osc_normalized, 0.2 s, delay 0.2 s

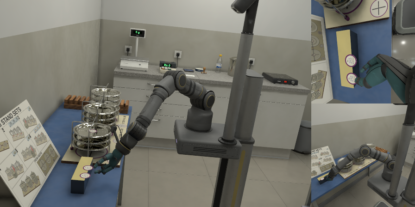R 514 442 897, 78 54 -30, -11 -35 -93, 9, tips 13 24 104, 13 55 105, 5 36 63. Base. Camera 351 1530 1511, -4 -96 -29, -99 1 10

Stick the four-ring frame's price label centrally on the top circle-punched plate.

[0.000, 0.000, 0.000, 0.000, 0.000, 0.000, 0.78, 0.000, 0.000, 0.000, 0.000, 0.000, 0.000, 0.000, 0.000, 0.000, 0.000, 0.000, 0.000]
